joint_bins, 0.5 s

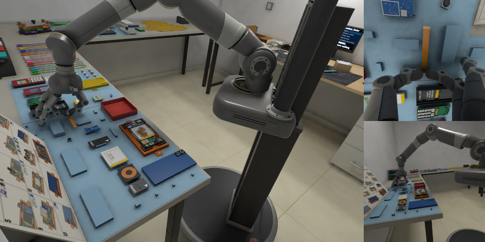R joints -17 55 15 71 -25 59 -44, 692 328 21, 6 11 -99, 50 86 13, 5, tips 0 -15 159, 30 94 177, 0 13 161, -30 95 176. Torso joints 703. Base. Camera 47 863 534, 25 -79 -56, -92 -37 10

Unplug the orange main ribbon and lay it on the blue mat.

128 133 128 127 128 124 129 0 128 128 128 128 128 128 128 128 128 128 128 128 128 128 128 128
